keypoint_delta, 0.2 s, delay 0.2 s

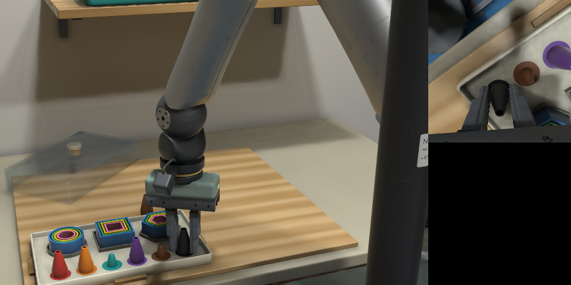R -51 503 885, 0 100 0, -98 0 18, 23. Base. Camera 537, 0 35 94, 100 0 0

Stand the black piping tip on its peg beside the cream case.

R500504500512499498488499502
